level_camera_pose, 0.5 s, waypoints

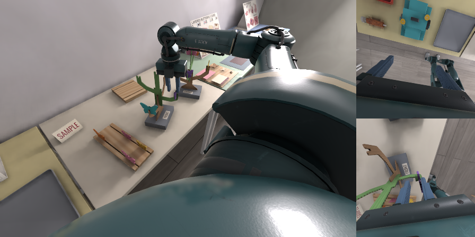R -20 357 508, 4 100 0, 96 -4 -26, 28. L -563 166 -232, 0 100 0, 63 0 77, 110. Base. Head -51 47. Camera 559, 0 73 68, 100 0 0
R495589377504600500596496474028 L359542192500600500563500577110 B500500500 E500500

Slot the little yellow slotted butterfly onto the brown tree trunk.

R495584376504600500598496478030
